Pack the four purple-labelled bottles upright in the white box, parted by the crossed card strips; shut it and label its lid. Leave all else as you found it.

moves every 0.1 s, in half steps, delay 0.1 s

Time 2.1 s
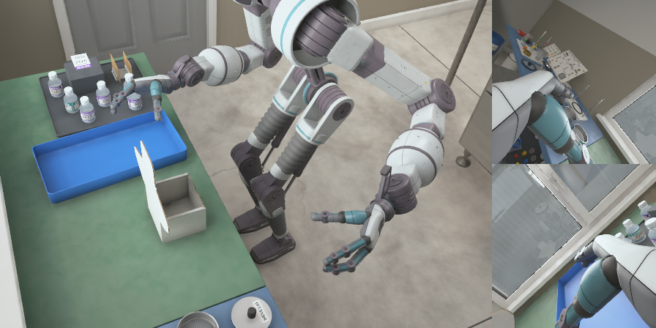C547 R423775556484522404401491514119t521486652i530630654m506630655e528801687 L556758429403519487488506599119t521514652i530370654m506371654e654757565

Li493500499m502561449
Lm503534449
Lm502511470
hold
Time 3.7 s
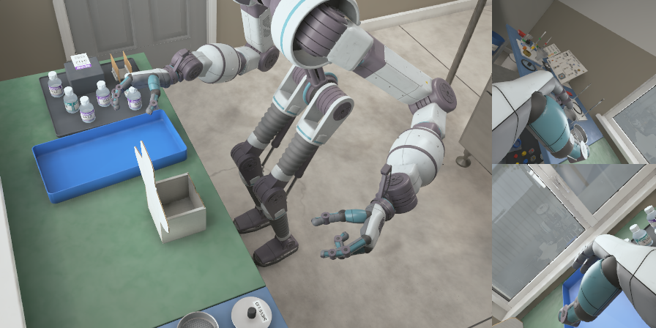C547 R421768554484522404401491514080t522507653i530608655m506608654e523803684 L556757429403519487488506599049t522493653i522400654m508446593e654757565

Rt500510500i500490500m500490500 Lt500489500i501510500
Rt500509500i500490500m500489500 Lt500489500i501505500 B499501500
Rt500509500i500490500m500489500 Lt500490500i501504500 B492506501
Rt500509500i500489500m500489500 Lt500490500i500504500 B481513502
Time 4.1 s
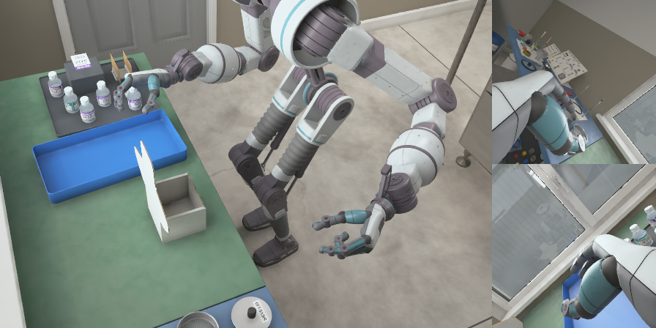C547 R422768554484522404401491514055t522520653i530594655m506595655e524803684 L556757429403519487488506599031t522479653i522410655m508446593e654757565

Rt500509500i500489500m500489500 Lt500501500 B470521503
Rt500510500i500494500m500493500 Lt500502500i499499500 B461527504
Rt500510500i500494500m500495500 Lt500499500i500501500 B457530505
Rt500500499m500499500 Lt500495500 B457530505
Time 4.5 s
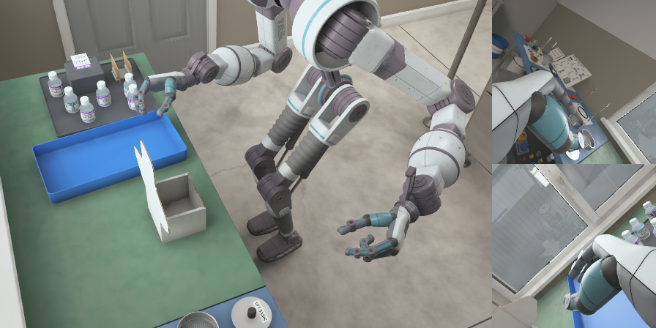C547 R439768551485522403401491513031t522531654i530583655m506583655e537803682 L575758427403519486487506599027t522476653i522412655m508446593e669757564

Rt500503499i500493499m500496500 Lt500495500 B460528505
Rt500501500i500499500m500498500 Lt500495499i500505499m500500499 B467523504
Rt500501500i500499500m500499500 Lt499500500i500499500m500499500 B476517503
Rt500507499i500497499m500498499 Lt500499500i500501500m500500501 B488509501
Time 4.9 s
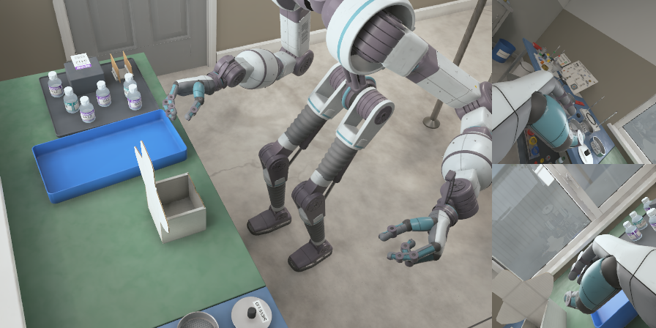C547 R460767547486522403401490512024t522534653i530578655m506579655e557803680 L598758425403519484485506599019t522470653i523415654m508446592e691757564

Rt500502500i500501500m500499500 Lt500494499i500505499m500500499
Rt500502500i500499500m500499500 Lt501488498i501511498m500501496
Rt500499501i500503501m500501501 Lt500501501i500498501m500500501
Ri500502500m500501500 Lt500506501m500500502
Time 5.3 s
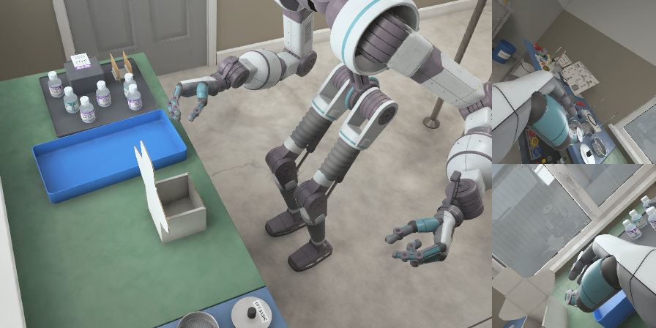C547 R461768547487522403401491512020t522537653i530577655m506578654e561803679 L599757425403519484485506599008t522463652i524421653m509446590e694757564

hold
hold
hold
hold
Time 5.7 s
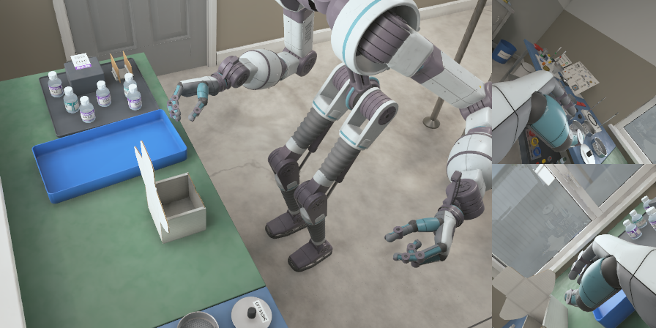C547 R462768547487522403401490512022t522537653i530579655m506579654e561803679 L600758425403519484485506599020t522470653i523414655m509446593e694757564

hold
Rt500501500
R496500507504500501500t500503500i500497500m500497500
R486500517508498500500t500505499i500498500m500499500
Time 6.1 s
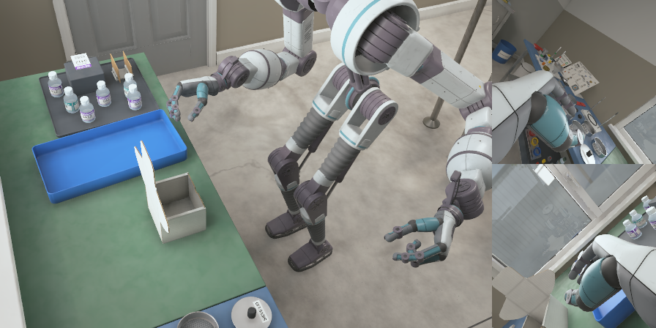C547 R462768547487522403401490511022t522537653i530579655m506579654e561803679 L600758425403519484485506599020t522470653i523414655m509446593e694757564

R473502532516498503500t500502500i500499500m500499500
R463502545524496505500t500502500i500499500m500499500
R455502557530494505500t500506498i500496499m500498499e391466588
R448502566534494504500t500499500i500499500m500499500e380450597
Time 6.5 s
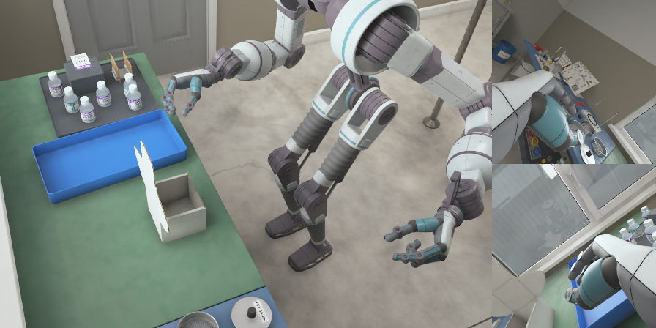C547 R456769555488535407401486507016t522541653i530577654m506577654e550801689 L600758425403519484485506599020t522470653i523414655m509446593e694757564

R446502567536496505500e383436596
R444502566537496507500e388426591
R444506566538494505500e396420585
R446504567536494505500e402412579
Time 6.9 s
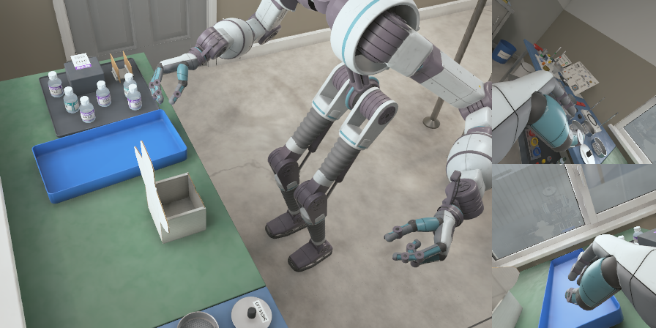C547 R444770570490558419402481499016t522540653i530576654m506577654e525788709 L600757425403519484485506599020t522470653i523414655m509446593e694757564

R446502565536494507500e410406573
R446504565537494507500e419400565
R446504565538496505500e426398557
R446504565536496505500e434396551
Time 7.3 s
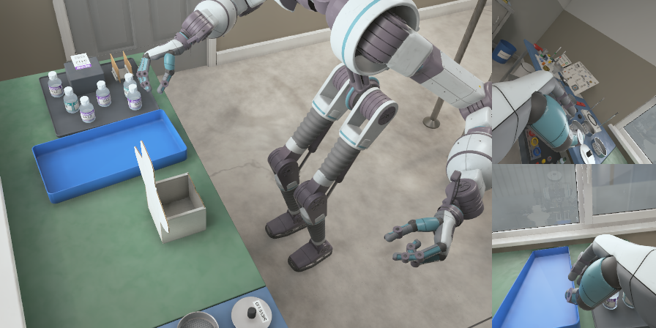C547 R432772585490577437403478489016t522540653i530576654m506577654e505767726 L600757425403519484485506599020t522470653i523414655m509446593e694757564

R446506565536494505500
R447506563536494505500
R447506563537494507500
R447506563537494507500
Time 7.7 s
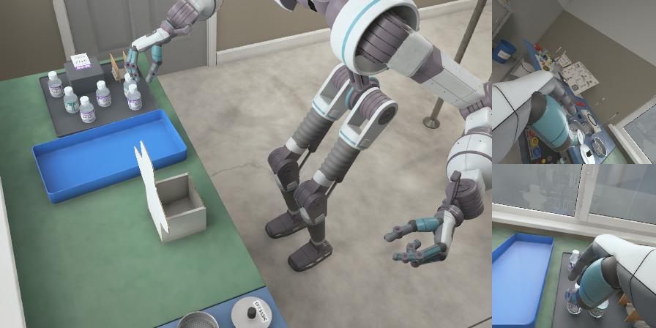C547 R420774601489591460404479479016t522540653i530576654m506577654e493745736 L600757425403519484485506599020t522470653i523414655m509446593e694757564

R446506565536496505500e459404519
R446506565536496505500e462410513
R447508563537494507500e467422506
R448508561536494507500
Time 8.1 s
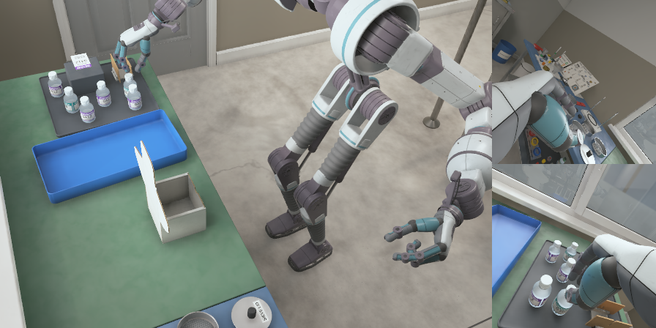C547 R408776616485598485406482470016t522540653i530576654m506577654e484725740 L600758425403519484485506599020t522470653i523414655m509446593e694757564

R447508563536496505500
R447510563536496505500
R447510563536494507500
R449510562536494507500
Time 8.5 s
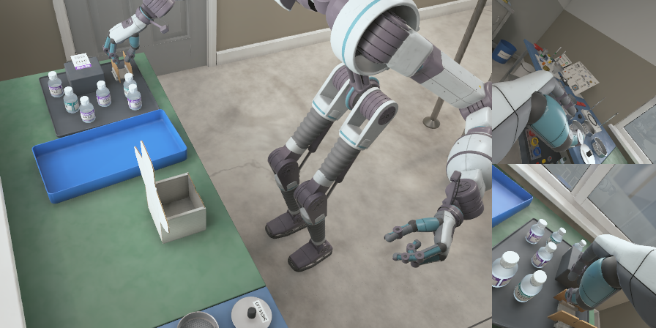C547 R396778631481598511409487462016t522540653i530576654m506577654e479714740 L600758425403519484485506599020t522470653i523414655m509446593e694757564

R454508555534496506500
R461508546528496504500
R473506533520496504500
R485504521512498502500
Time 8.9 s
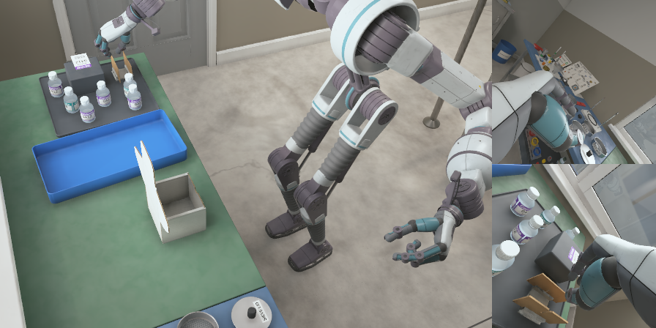C547 R387779643477592532411493456016t522540653i530576654m506577654e477714739 L600757425403519484485506599020t522470653i523414655m509446593e695757564

R493500508
R497498501502500501500
R500500500
hold
R500502500
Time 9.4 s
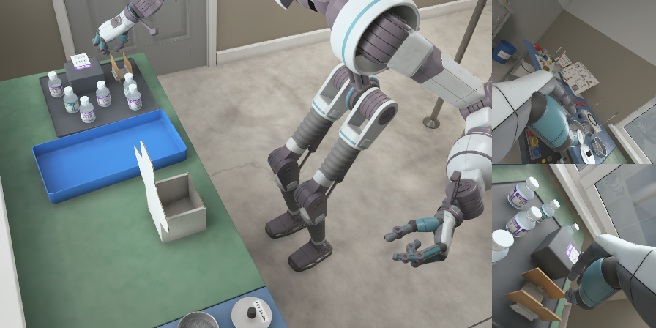C547 R385779645476590536411494455016t522540653i530576654m506577654e477715738 L600757425403519484485506599020t522470653i523414655m509446593e695757564

R496506507
R491514514
R491528514
R493540508
